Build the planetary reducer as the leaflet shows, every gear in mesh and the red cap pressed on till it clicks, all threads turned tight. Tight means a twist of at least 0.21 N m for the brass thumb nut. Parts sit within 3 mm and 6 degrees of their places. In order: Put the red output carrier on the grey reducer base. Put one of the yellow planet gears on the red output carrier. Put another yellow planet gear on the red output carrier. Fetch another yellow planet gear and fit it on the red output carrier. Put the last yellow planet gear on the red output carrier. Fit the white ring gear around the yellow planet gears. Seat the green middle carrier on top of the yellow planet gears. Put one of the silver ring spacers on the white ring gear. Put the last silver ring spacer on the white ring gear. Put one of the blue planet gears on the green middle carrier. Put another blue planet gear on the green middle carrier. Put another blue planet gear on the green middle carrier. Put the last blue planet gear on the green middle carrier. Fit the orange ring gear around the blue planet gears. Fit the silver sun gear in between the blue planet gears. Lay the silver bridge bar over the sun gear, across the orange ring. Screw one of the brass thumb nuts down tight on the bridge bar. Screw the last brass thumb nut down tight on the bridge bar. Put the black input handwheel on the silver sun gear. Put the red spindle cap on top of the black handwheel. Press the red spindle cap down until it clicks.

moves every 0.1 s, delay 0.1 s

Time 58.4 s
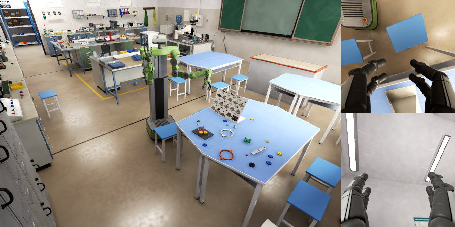C531 R436618807489401505459509591126t518426647i518574647m482574647r482426647e427738851 L627766850500600500594500533052t518534647i518466647m482467647r482534646e557724881

B498540487
B498533489
B499526491
B499518494
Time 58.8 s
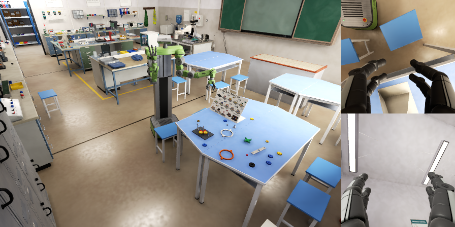C531 R448618814490401506462509592126t518426647i518574647m482574647r482426647e441738860 L640766850500600500595500530052t518534647i518466647m482467647r482534646e572724884

B499510496
hold
hold
hold
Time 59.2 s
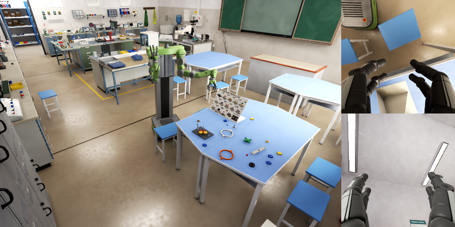C531 R450618815489401506463509593126t518426647i518574647m482574647r482426647e445738862 L642766850500600500596500529052t518534647i518466647m482467647r482534646e576724885

hold
hold
L500502507500499500500
L498504514500498500500
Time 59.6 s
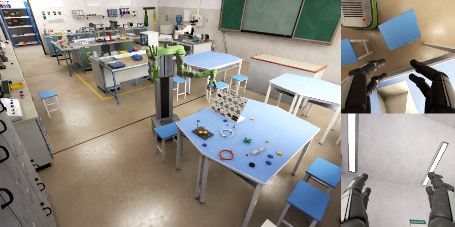C531 R450618815489401506463509593126t518426647i518574647m482574647r482426647e445738862 L642766850500600500596500529052t518534647i518466647m482467647r482534646e577724885

L496507521500496500500
L495508525499495500500
L496507522499496500500
L498504516500498500500
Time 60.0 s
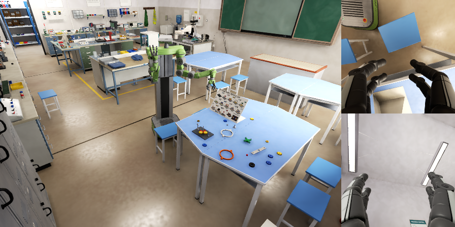C531 R450618815489401506463509593126t518426647i518574647m482574647r482426647e445738862 L641770859500600500594500535052t518534647i518466647m482467647r482534646e574727889

L499502508
hold
hold
hold
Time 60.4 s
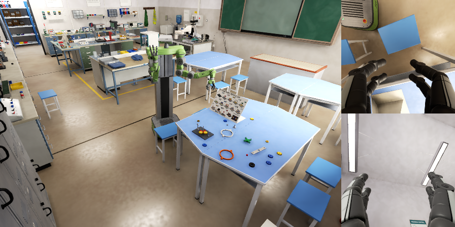C531 R450618815490401506463509593126t518426647i518574647m482574647r482426647e445738862 L641771862500600500594500535052t518534647i518466647m482467647r482534646e573729891

hold
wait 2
L498499501
hold
hold
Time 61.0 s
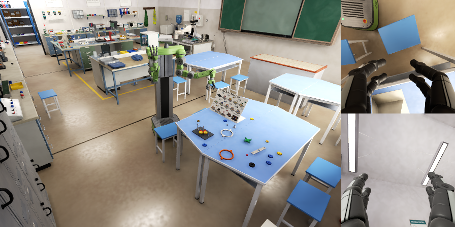C531 R450618815490401506463509593126t518426647i518574647m482574647r482426647e445738862 L641771862500600500594500535052t518534647i518466647m482467647r482534646e572728891

hold
B499502499
B495507495
L500499501 B489514488
B482522482
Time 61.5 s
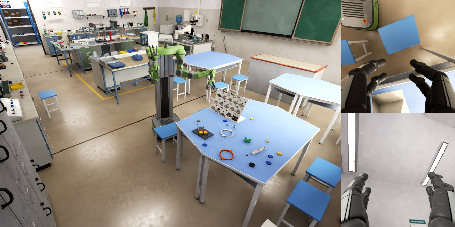C531 R449618816489401505464509593126t518426647i518574647m482574647r482426647e446738863 L641770861500600500594500535052t518534647i518466647m482467647r482534646e573728891

B477530477
B472537472
B468542466
B465547462
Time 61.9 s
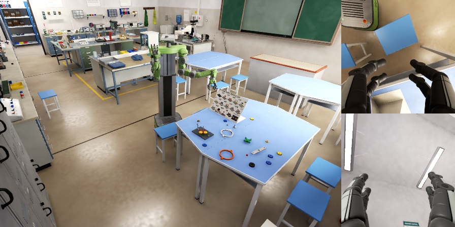C531 R453618834490401507471509595126t518426647i518574647m482574647r482426647e451738878 L647770864500600500596500528052t518534647i518466647m482467647r482534646e580728898

B462552459
B460555457
B459557456
B458558455
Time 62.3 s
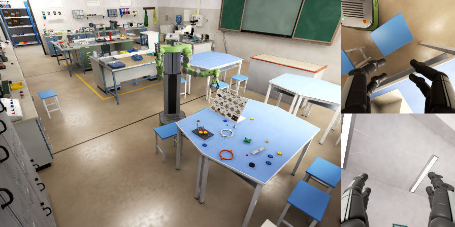C531 R460618859491401508483509598126t518426647i518574647m482574647r482426647e464738903 L657770866500600500599500516052t518534647i518466647m482467647r482534646e594728907

B458557455
B459556456
B461553458
B463550461
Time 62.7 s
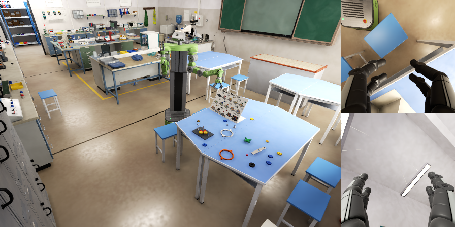C531 R473618886492401509496509599126t518426647i518574647m482574647r482426647e481738929 L669770867500600500600500503052t518534647i518466647m482467647r482534646e611728916

B467545465
B471539469
B475533474
B480526479
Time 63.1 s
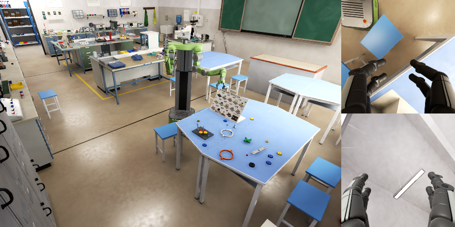C531 R485618906493401510506509599126t518426647i518574647m482574647r482426647e498738948 L677771867499600500600500493052t518534647i518466647m482467647r482534646e626728921

B486518485
B492510492
B496505496
B494506494
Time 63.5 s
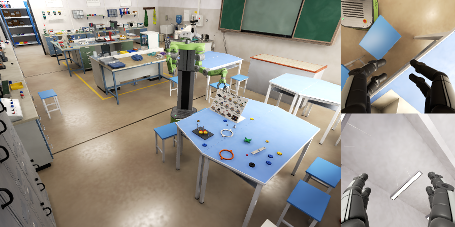C531 R490618913493401510509509599126t518426647i518574647m482574647r482426647e506738956 L680770867500600500599500489052t518534647i518466647m482467647r482534646e632728923

B487512488
B479521481
B472528474
B466535468
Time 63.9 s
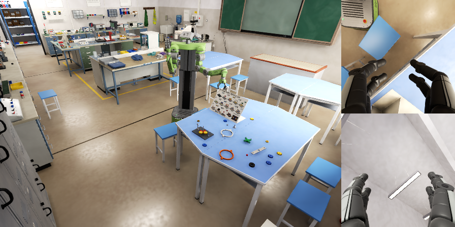C531 R491619919493401510514509599126t518426647i518574647m482574647r482426647e510738962 L681770866500600500599500485052t518534647i518466647m482467647r482534646e636728925

B461540463
B457545459
B454548456
B452550455
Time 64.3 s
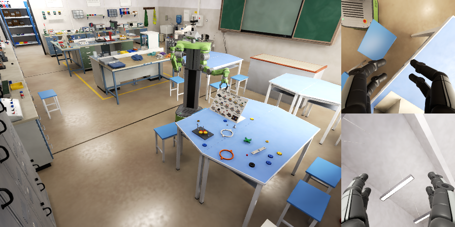C531 R507618942495401511524509597126t518426647i518574647m482574647r482426647e528738980 L689770867500600500597500474052t518534647i518466647m482467647r482534646e649728930

B452550455
B453549455
B455547457
B458543460
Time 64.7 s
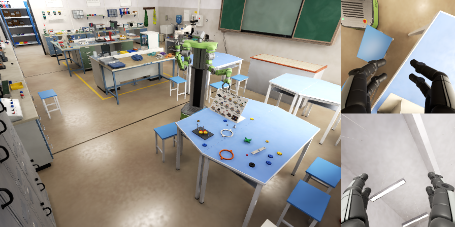C531 R527618965496401511537509592126t518426647i518574647m482574647r482426647e552738999 L698770867500600500592500461052t518534647i518466647m482467647r482534646e666728934

B463538464
B468533470
B474526476
B482518483
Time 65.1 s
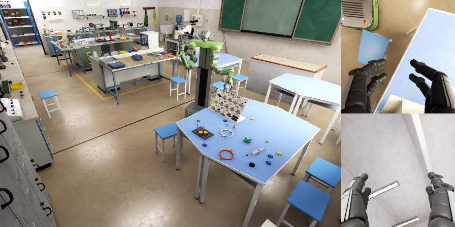C531 R544618980498401512546509588126t518426647i518574647m482574647r482426647e574738999 L704770866500600500588500452052t518534647i518466647m482467647r482534646e679728936

B490511490
B496505496
B497504497
B495509495
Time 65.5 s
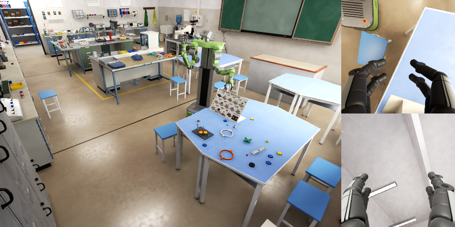C531 R548618984498401512548509587126t518426647i518574647m482574647r482426647e581738999 L705770865500600500587500450052t518534647i518466647m482467647r482534646e684728936

B491516491
B488523487
B485529484
B482535481
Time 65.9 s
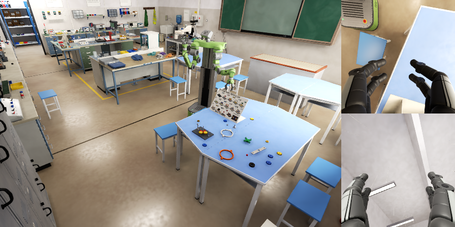C531 R555618986498401512551509586126t518426647i518574647m482574647r482426647e588738999 L708770863500600500585500447052t518534647i518466647m482467647r482534646e689728935

B480539478
B478544475
B476548472
B473553470
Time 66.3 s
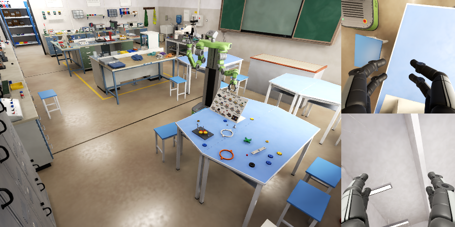C531 R572618989499401512557509582126t518426647i518574647m482574647r482426647e606738999 L717770856500600500581500442052t518534647i518466647m482467647r482534646e701728930

B471556468
B470559467
B469562465
B468565464
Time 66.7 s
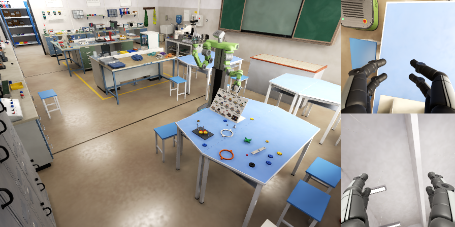C531 R597618993500401512564509576126t518426647i518574647m482574647r482426647e632738999 L728770846500600500576500434052t518534647i518466647m482467647r482534646e719728921

B468566463
B467566463
B467567462
B467566463
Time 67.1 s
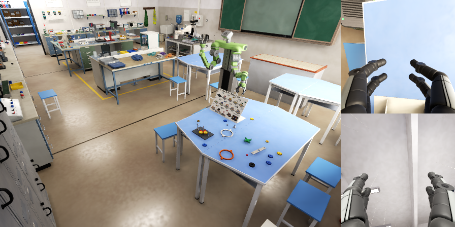C531 R625618993501401512572509569126t518426647i518574647m482574647r482426647e662738999 L739771833500600500568500427052t518534647i518466647m482467647r482534646e738728909

B468565463
B468564464
B469562465
B470559467
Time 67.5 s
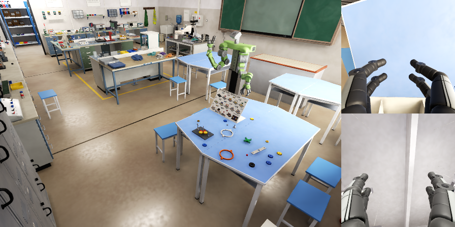C531 R653618991503401512579509561126t518426647i518574647m482574647r482426647e692738999 L749770819500600500560500420052t518534647i518466647m482467647r482534646e756728895

B472555469
B474552471
B476548473
B478543475
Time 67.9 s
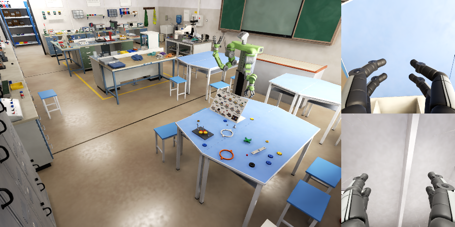C531 R676618986504401511584509553126t518426647i518574647m482574647r482426647e718738999 L757770807500600500552500415052t518534647i518466647m482467647r482534646e771728881

B480538478
B483533482
B486527485
B489521488
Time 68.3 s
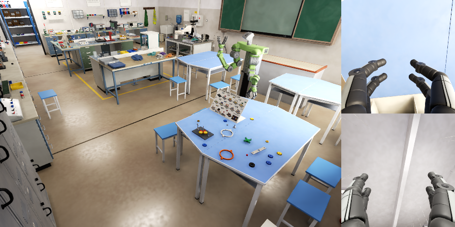C531 R691618982504401511587509548126t518426647i518574647m482574647r482426647e735738994 L761770798500600500547500412052t518534647i518466647m482467647r482534646e780728871

B492515491
B495509495
hold
hold
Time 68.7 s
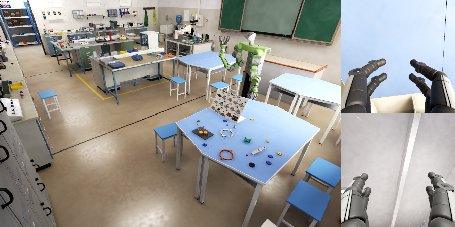C531 R697618980505401511588509546126t518426647i518574647m482574647r482426647e742738990 L762771795500600500545500411052t518534647i518466647m482467647r482534646e784728866

hold
B497505495
B492516486
B485529474
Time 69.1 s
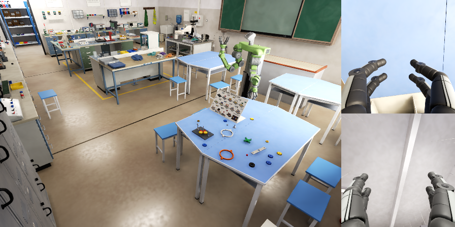C531 R696618982504401511589509545126t518426647i518574647m482574647r482426647e743738990 L761770795500600500544500410052t518534647i518466647m482467647r482534646e784728866

B479541463
B475549455
B474553452
B474552453
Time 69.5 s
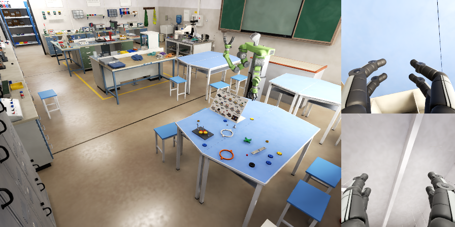C531 R716618978506401510593509535126t518426647i518574647m482574647r482426647e760738983 L759770786500600500534500406052t518534647i518466647m482467647r482534646e788728856

B477547457
B481538465
B487525476
B494512488
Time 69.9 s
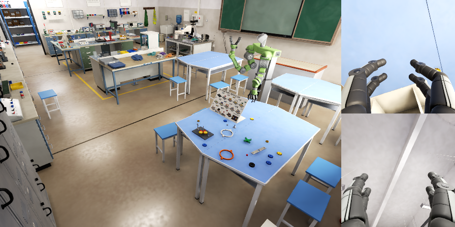C531 R735618972507401509597509524126t518426647i518574647m482574647r482426647e779738973 L755771777500600501523501403052t518534647i518466647m482467647r482534646e792728843

B497509490
B496518481
B493533467
B491543457
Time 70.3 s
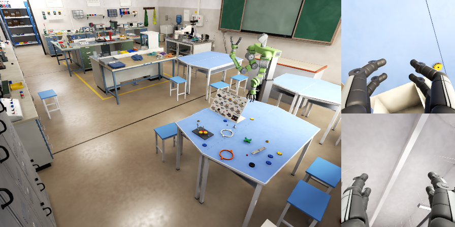C531 R738619975507401510598509519126t518426647i518574647m482574647r482426647e785738969 L749769777500600499518499402052t518534647i518466647m482467647r482534646e792728839

B489546455
B490542459
B493531469
B496516483
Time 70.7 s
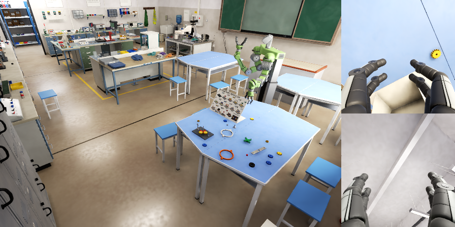C531 R753617961509401508599509507126t518426647i518574647m482574647r482426647e797738956 L739771767500600501506501400052t518534647i518466647m482467647r482534646e787728826

hold
hold
hold
hold
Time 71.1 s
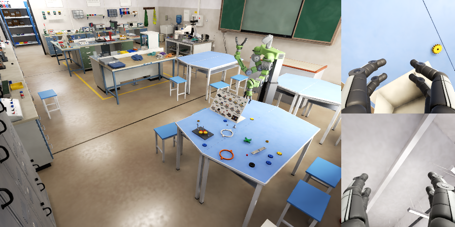C531 R753618966508401509599509505126t518426647i518574647m482574647r482426647e799738954 L736770769500600500504500400052t518534647i518466647m482467647r482534646e786728824

hold
hold
hold
hold
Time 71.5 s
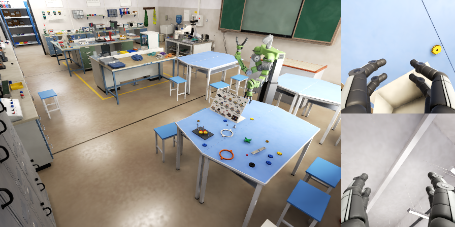C531 R754618963509401508599509506126t518426647i518574647m482574647r482426647e799738953 L737771767500600500504500400052t518534647i518466647m482467647r482534646e786728823

hold
hold
L506504490500502500500t500501500m500499500r500501500
L512509477500505500500
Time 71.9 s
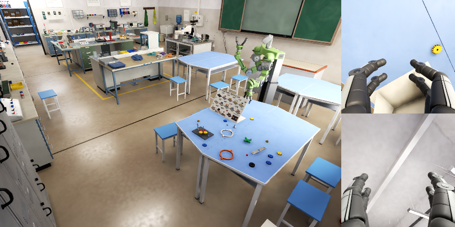C531 R753618964509401508599509505126t518426647i518574647m482574647r482426647e799738953 L737770768500600500504500400052t518534647i518466647m482467647r482534646e786728823

L518515465500509500500
L522518458500512500500m500499500
L523519455499515501500
L522519454499517501500
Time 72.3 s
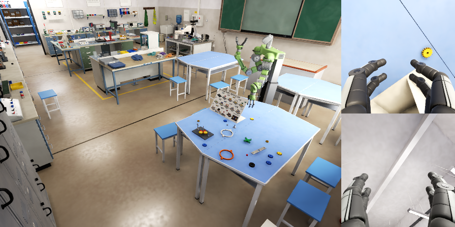C531 R753618963509401508599509506126t518426647i518574647m482574647r482426647e799738953 L744777752501600501489501401053t518534647i518466647m482466646r482534646e786729816

L519519454499519501500
L513519453498519501500
L497521456498518500500
L481522463498516500500
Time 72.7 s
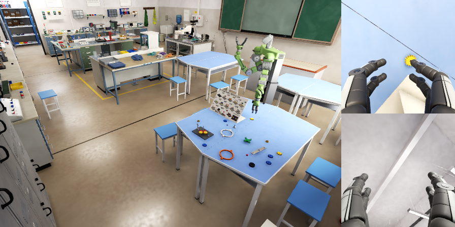C531 R753618964509401508599509506126t518426647i518574647m482574647r482426647e799738954 L750786732500600501464501407053t518534647i518466647m482466646r482534646e786727802

L475518480498512501500
L477512496498507501500
L487505503498504501500
hold
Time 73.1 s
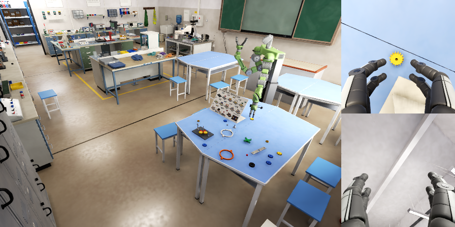C531 R753618963509401508599509506126t518426647i518574647m482574647r482426647e799738954 L741794725501600501450502413053t518534647i518466647m482466646r482534646e778721792

hold
hold
L500500500
hold
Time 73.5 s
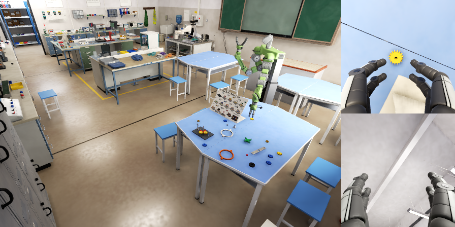C531 R754618964509401508599509505126t518426647i518574647m482574647r482426647e799738954 L741794725500600500449500414053t518534647i518466647m482466646r482534646e778721792

L500502502
L501509504499498500500
L501515505
L501517506500498500500
